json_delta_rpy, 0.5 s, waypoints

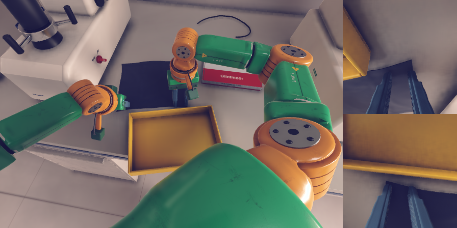R 349 -251 820, 0 0 -100, 47 88 0, 25. L 451 -88 827, 40 -30 -87, 63 78 2, 24. Camera 108 -41 1296, 41 -29 -87, -58 -81 0

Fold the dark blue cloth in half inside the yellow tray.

{"right": {"position": {"x": 0.0, "y": 0.1, "z": -0.4}, "rotation": {"roll": 0.0, "pitch": 0.2, "yaw": -0.9}}, "left": {"position": {"x": 0.4, "y": -0.3, "z": -1.0}, "rotation": {"roll": -0.1, "pitch": -0.1, "yaw": -0.5}, "grip": 0.29}}
